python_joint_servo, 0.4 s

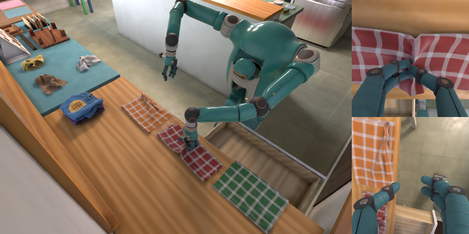R joints 85 90 -85 118 -89 68 31, 410 -335 958, 15 2 -99, -95 -28 -15, 39, tips 0 -28 146, 12 28 147, -12 28 147. L joints 75 17 -55 45 -118 86 -48, 584 71 829, 4 0 -100, 6 -100 0, 0, tips 0 5 142, 12 -9 144, -12 -7 143. Torso joints 489. Base. Camera 1026 530 1761, -41 -53 -74, -79 62 0
right.servo_j([1.484, 1.569, -1.480, 2.068, -1.555, 1.179, 0.541])
right.gripper.move(0.039)
right.move_thumb(0.000, -0.028, 0.146)
right.move_index(0.012, 0.028, 0.147)
right.move_middle(-0.012, 0.028, 0.147)
left.servo_j([1.310, 0.296, -0.953, 0.792, -2.059, 1.494, -0.840])
left.gripper.move(0.000)
left.move_thumb(0.000, 0.005, 0.142)
left.move_index(0.012, -0.009, 0.144)
left.move_middle(-0.012, -0.007, 0.143)
torso.move(0.489)
base.move(0.000, 0.000, 0.000)

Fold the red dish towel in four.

right.servo_j([1.483, 1.568, -1.480, 2.067, -1.555, 1.179, 0.541])
right.move_thumb(0.000, -0.029, 0.146)
left.servo_j([1.331, 0.336, -0.942, 0.873, -2.037, 1.555, -0.802])
left.move_thumb(0.000, -0.016, 0.129)
left.move_index(0.012, 0.009, 0.136)
left.move_middle(-0.012, 0.009, 0.136)
